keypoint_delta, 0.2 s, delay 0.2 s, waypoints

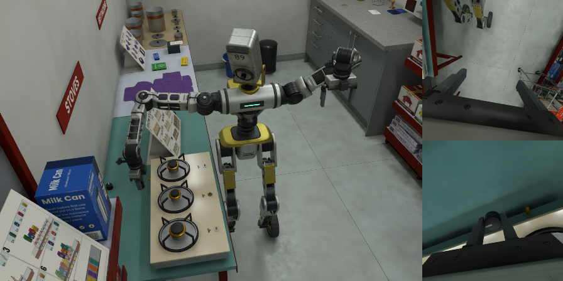R -419 1181 1211, 0 100 0, 5 0 100, 34. L 476 794 1253, 0 100 0, 99 0 13, 110. Base. Camera 1285, -4 61 79, 100 6 0

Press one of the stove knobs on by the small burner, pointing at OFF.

R557457431493501535505501465 L500500500 B500500500
